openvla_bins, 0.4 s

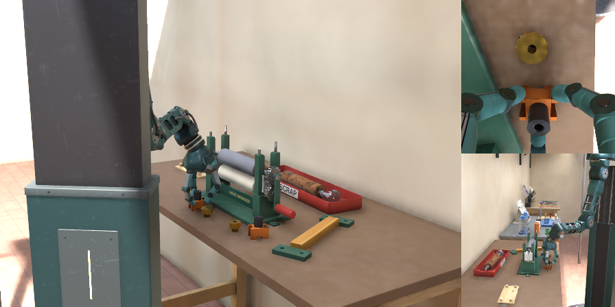R -94 131 1725, -3 95 30, -98 -8 15, 44, tips 0 -25 152, 22 13 153, -35 20 153. Base. Camera 574, 1 -97 -24

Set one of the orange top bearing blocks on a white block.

128 133 130 128 128 128 76 128 128 128 128 128 128 132 126 128 128 128 128
